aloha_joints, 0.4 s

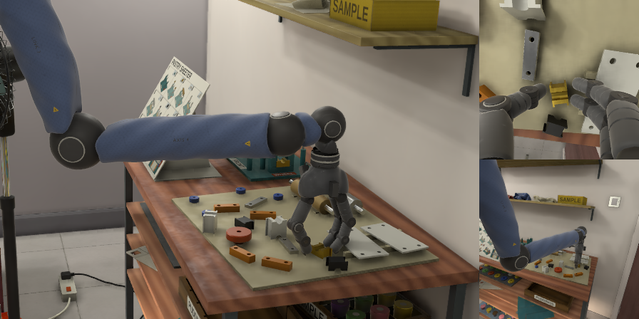R joints 7 13 71 86 -17 -100 -12, 344 -875 793, 0 -1 -100, 74 -67 0, 39, tips 0 -32 177, 15 30 178, -15 30 178. Torso joints 930. Base. Camera -1152 -1304 1464, 88 37 -30, 39 -92 4
[0.129, 0.222, 1.231, 1.506, -0.296, -1.753, -0.214, 0.26, 0.000, -0.032, 0.177, 0.015, 0.030, 0.178, -0.015, 0.030, 0.178, 0.930, 0.000, 0.000, 0.000]

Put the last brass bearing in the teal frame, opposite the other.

[0.129, 0.221, 1.231, 1.507, -0.296, -1.753, -0.215, 0.14, 0.000, -0.021, 0.177, 0.015, 0.020, 0.178, -0.015, 0.023, 0.178, 0.930, 0.000, 0.000, 0.000]
